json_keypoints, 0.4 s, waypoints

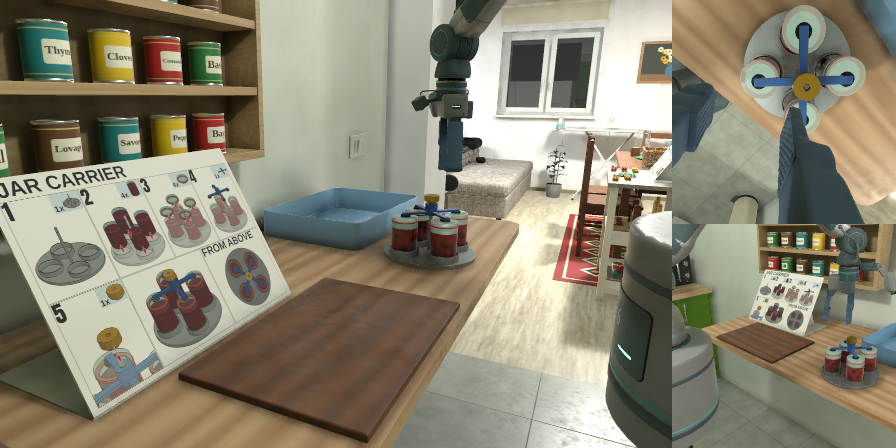R 449 -411 216, 0 -1 -100, 30 -95 1, 58. Base. Camera 346 700 361, 29 -92 -25, -95 -30 0
{"arm": {"points": [448.4, -410.4, 335.6, 437.4, -374.1, 215.3, 460.5, -448.4, 215.9]}, "base": [0.0, 0.0, 0.000]}

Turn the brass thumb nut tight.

{"arm": {"points": [410.5, -376.6, 351.1, 398.1, -336.6, 231.3, 422.7, -415.6, 230.9]}, "base": [0.0, 0.1, 0.000]}
